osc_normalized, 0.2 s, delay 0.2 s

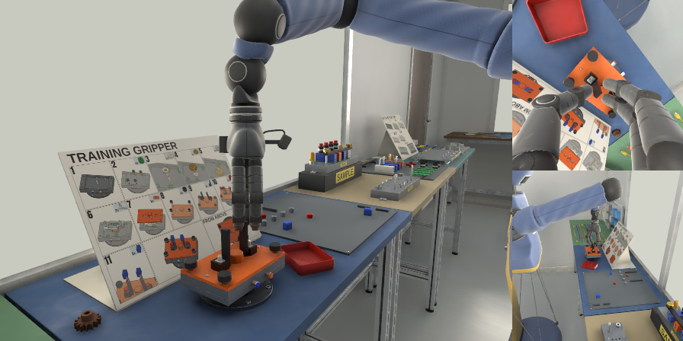R 579 149 132, -5 8 -100, -64 76 9, 16, tips 0 -20 177, 15 18 178, -15 19 178. Base. Camera 185 646 342, 59 -79 -19, -80 -60 -1

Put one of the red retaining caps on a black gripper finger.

[-0.002, 0.002, 0.031, 0.000, 0.000, 0.000, 0.79, 0.000, 0.000, 0.000, 0.000, 0.000, 0.000, 0.000, 0.000, 0.000, 0.000, 0.000, 0.000]
